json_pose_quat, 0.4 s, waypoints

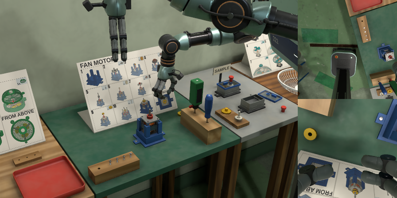R 388 -451 124, 4 2 -100, 76 65 5, 35, tips 0 -27 130, 12 25 131, -12 25 130. L 637 -15 546, 0 -1 -100, 1 -100 1, 126, tips 0 75 145, 12 -74 147, -12 -74 147. Base. Camera 745 1022 964, -17 -85 -49, -98 18 1
{"right": {"position": [0.388, -0.451, 0.124], "rotation": [0.014, 0.421, 0.907, 0.019], "gripper": 0.035, "thumb": [0.000, -0.027, 0.130], "index": [0.012, 0.025, 0.131], "middle": [-0.012, 0.025, 0.130]}, "left": {"position": [0.637, -0.015, 0.546], "rotation": [0.003, 1.000, 0.006, 0.002], "gripper": 0.126, "thumb": [0.000, 0.075, 0.145], "index": [0.012, -0.074, 0.147], "middle": [-0.012, -0.074, 0.147]}, "base": [0.000, 0.000, 0.000]}

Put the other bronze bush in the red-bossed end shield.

{"right": {"position": [0.292, -0.564, 0.067], "rotation": [0.003, 0.188, 0.982, 0.033], "index": [0.012, 0.026, 0.130], "middle": [-0.012, 0.026, 0.130]}, "left": {"position": [0.637, -0.015, 0.545]}}
